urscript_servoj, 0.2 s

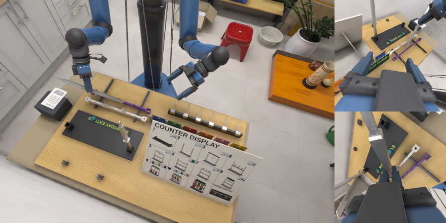R joints -6 10 118 3 -102 64, 545 -151 1039, 43 11 -90, -74 -53 -42, 13. L joints 29 9 118 60 -106 -56, 508 240 1111, 46 -69 -56, -83 -55 0, 94. Torso joints 762. Base. Camera 985 257 1763, -48 -4 -88, -18 98 5
servoj([-0.1098, 0.1658, 2.0625, 0.0607, -1.7717, 1.1166]) # right
rq_move(220) # right
servoj([0.5022, 0.1610, 2.0526, 1.0409, -1.8531, -0.9787]) # left
rq_move(0) # left
set_torso([0.762])
set_base([0.000, 0.000, 0.0000])

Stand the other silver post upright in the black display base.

servoj([-0.0940, 0.2163, 2.0307, 0.0134, -1.7424, 0.9900]) # right
rq_move(255) # right
servoj([0.5018, 0.1615, 2.0514, 1.0406, -1.8527, -0.9789]) # left
set_base([0.000, 0.000, -0.0003])
